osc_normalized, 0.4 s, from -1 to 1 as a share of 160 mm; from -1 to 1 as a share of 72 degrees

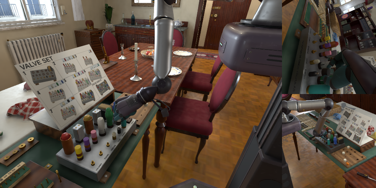R 472 90 132, 53 -9 -85, 44 88 18, 10, tips 15 30 124, 16 64 125, 7 45 63, -10 42 56, -22 42 51. Base. Camera 183 541 558, 34 -81 -49, -92 -40 2

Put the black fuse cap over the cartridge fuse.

[0.000, 0.001, -0.019, 0.000, 0.000, 0.000, 1.00, 0.000, 0.000, 0.000, 0.000, 0.000, 0.000, 0.000, 0.000, 0.000, 0.000, 0.000, 0.000, 0.000, 0.000, 0.000, 0.000, 0.000, 0.000]
